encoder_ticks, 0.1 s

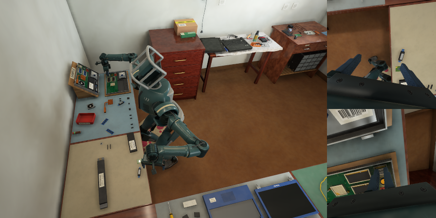R joints 96 104 -100 70 -90 85 -19, 229 -719 30, 1 -1 -100, -27 -96 1, 13. L joints 98 105 -79 123 -81 107 -105, 264 462 139, -1 -1 -100, 83 -56 0, 110. Torso joints 250. Base. Camera 434 920 1228, -31 -59 -75, -88 47 0
3143,3236,914,2843,1021,3021,1835,13,3160,3241,1150,3443,1126,3267,851,110,250,0,0,2048

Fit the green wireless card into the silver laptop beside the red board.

3170,3242,926,2854,1002,3058,1836,13,3163,3240,1156,3440,1130,3275,851,110,246,0,0,2048
